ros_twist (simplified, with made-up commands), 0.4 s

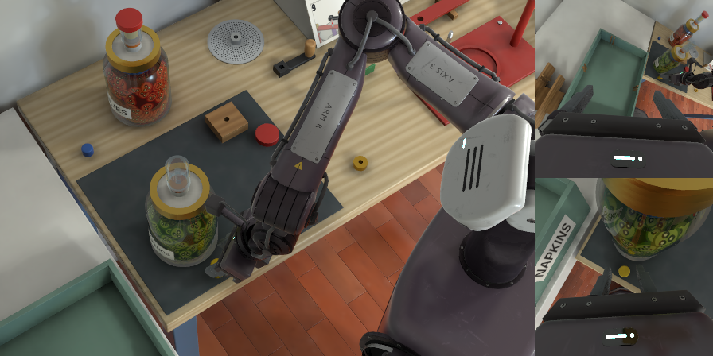R 438 34 64, 46 10 -88, 23 -97 0, 44. L 262 418 353, 63 -27 -73, -13 -96 25, 110. Base. Camera 42 554 1433, 26 -44 -86, -82 -57 4

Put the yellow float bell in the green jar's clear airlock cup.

right_twist: {linear: {x: 0.009, y: 0.002, z: -0.045}, angular: {x: 0.00, y: 0.00, z: 0.00}}
right_gripper: {position: 0.020}
left_twist: {linear: {x: 0.000, y: 0.000, z: 0.000}, angular: {x: 0.00, y: 0.00, z: 0.00}}
left_gripper: {position: 0.110}
cmd_vel: {linear: {x: 0.000, y: 0.000}, angular: {z: 0.000}}
